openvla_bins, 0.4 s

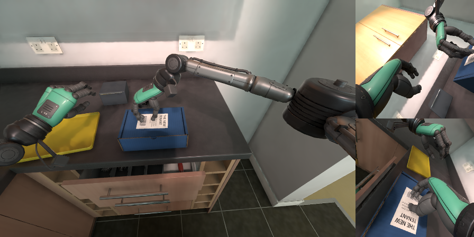R -111 -3 517, -4 73 68, -100 -2 -4, 24, tips 15 27 124, 23 67 126, 6 66 125, -10 40 66, -21 39 60. L -290 -65 459, 9 -31 95, -51 80 31, 26, tips 15 -27 124, 24 -67 125, 6 -67 125, -10 -40 66, -22 -39 60. Base. Head -5 39. Camera 452, 1 -73 -69

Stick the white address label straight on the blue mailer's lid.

127 127 144 128 128 128 65 128 128 128 128 128 128 128 128 128 128 128 128 128 128 128 128 128 128 128 128 128 69 128 128 128 128 128 128 128 128 128 128 128 128 128 128 128 128 128 128 128 128
